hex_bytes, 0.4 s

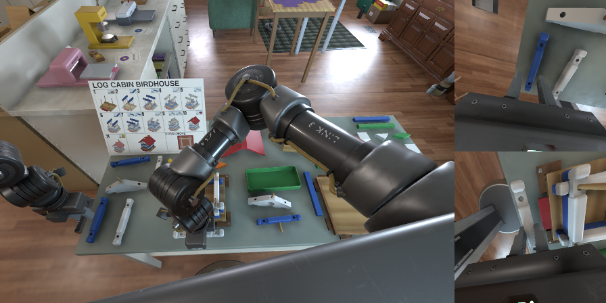R -78 621 148, 0 100 0, -4 0 100, 17. L -452 618 200, 0 100 0, 100 0 7, 30. Base. Head -12 54. Camera 692, 0 81 59, 100 0 0

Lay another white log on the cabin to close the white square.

7F39E93F7800800800EB4800800800800800800BA8800800800800800
